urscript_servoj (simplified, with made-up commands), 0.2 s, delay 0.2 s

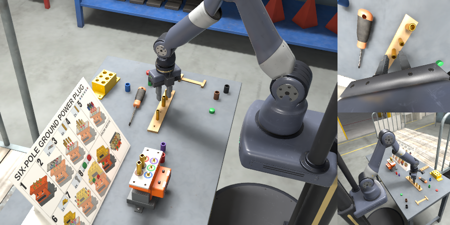R joints 8 44 95 1 41 37, 484 -59 880, 0 1 -100, -71 -71 0, 31. Torso joints 541. Base. Camera 187 1100 1893, 17 -72 -68, -96 -27 4
servoj([0.1427, 0.7732, 1.6601, 0.0100, 0.7115, 0.6380])
rq_move(183)
set_torso([0.541])
set_base([0.000, 0.000, 0.0000])

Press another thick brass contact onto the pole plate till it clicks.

servoj([0.1444, 0.7988, 1.6613, 0.0104, 0.6844, 0.6357])
